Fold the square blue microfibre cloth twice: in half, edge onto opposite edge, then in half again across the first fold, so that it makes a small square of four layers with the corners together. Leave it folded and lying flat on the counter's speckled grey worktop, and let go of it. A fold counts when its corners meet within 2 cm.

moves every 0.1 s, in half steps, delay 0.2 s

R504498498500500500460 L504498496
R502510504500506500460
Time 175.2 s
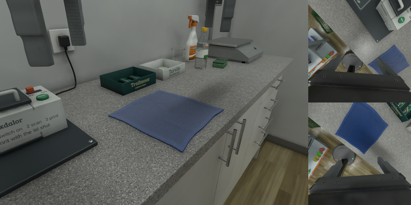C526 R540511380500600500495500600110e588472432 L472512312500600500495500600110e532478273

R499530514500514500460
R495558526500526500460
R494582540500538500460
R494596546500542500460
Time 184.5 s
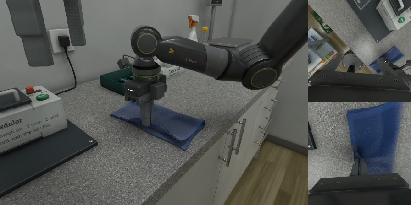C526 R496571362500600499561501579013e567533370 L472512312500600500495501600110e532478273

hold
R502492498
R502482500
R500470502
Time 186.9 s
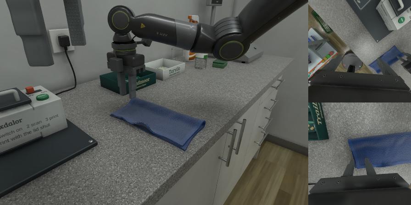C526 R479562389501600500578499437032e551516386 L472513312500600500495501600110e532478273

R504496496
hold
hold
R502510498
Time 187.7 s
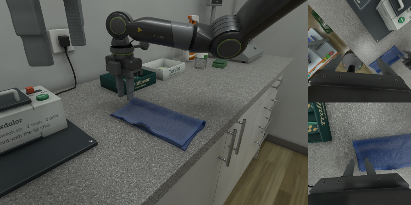C526 R478566390500600500578500437032e552517385 L472513312500600499495501600110e532478273

R502522498
R502514498
R504510498
hold
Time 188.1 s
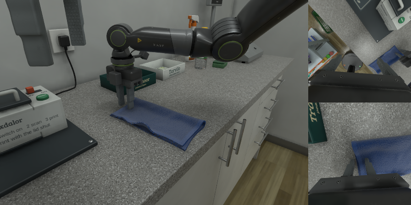C526 R478573390500600500578500438032e551518383 L472512312500600500495500600110e532478273

hold
hold
R502504498500500500468
hold
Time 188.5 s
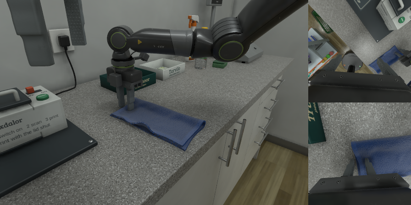C526 R478573390500600500578500438032e551518383 L473512312500600500495500600110e532478273

hold
hold
hold
hold
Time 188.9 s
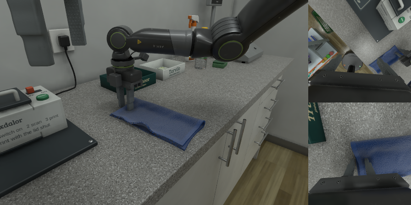C526 R478573390500600500578500438015e551518383 L473512312500600500495500600110e532478273

hold
hold
R511490493
R519476488
R526460482
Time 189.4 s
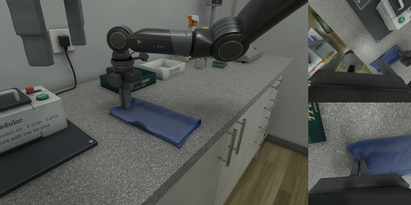C526 R478573390500600500578500438005e552518383 L472512312500600500495500600110e532478273

R530446477
R543440468
R556440459
R563448452498500504500
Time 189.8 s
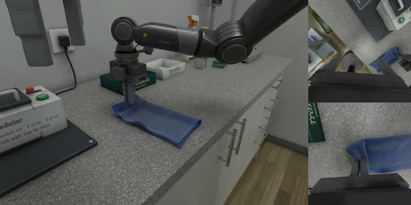C526 R483564386499600500578501438005e558521386 L472512312500600500495500600110e532478273

R567460448497500508500
R572480445497500512500
R572496445497500512500
R567504448495500512500
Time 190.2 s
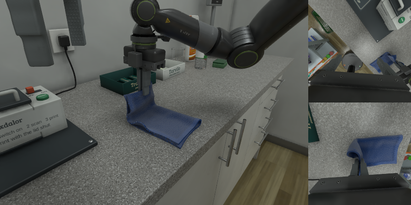C526 R497554376495600500578504438005e570527387 L472512312501600499495501600110e532478273

R559504453495498510500
R548504462497498508500
R535504471497500506500
R520502484
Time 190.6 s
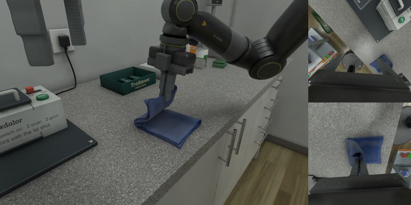C526 R510555365486599496578509438005e583534383 L472512312500600499495501600110e532478273

R507500495500500502500
hold
hold
hold
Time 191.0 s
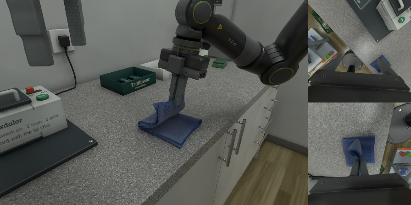C526 R514556363484599495578510438005e586535382 L472512312500600499495501600110e532477273

hold
hold
hold
hold
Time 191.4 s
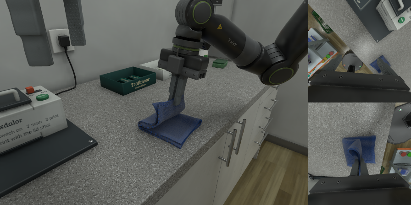C526 R514556363484599496578510438005e586535382 L472512312500600500495501600110e532478273

hold
R513506489
R526518482502498500500
R535530475502496496500
R537538473503496494500
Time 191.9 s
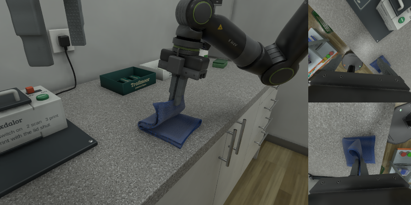C526 R515557362484599496578510438005e588537379 L472513312500600499495501600110e532478273

R526540480501496490500
R513538489497496488500
R505534494497496488500
R502526498497498490500
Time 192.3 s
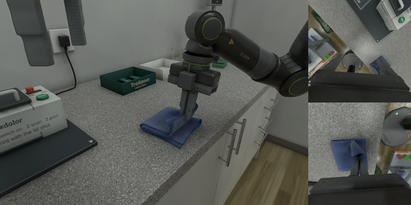C526 R521565357490599496580506441005e593540371 L473512312500600500495500600110e532477273

R502512498
hold
hold
R504500498500500500515
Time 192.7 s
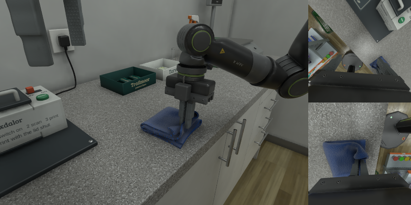C526 R521570357496600494581500442005e592540370 L472512312500600499495501600110e532477273

hold
hold
hold
hold
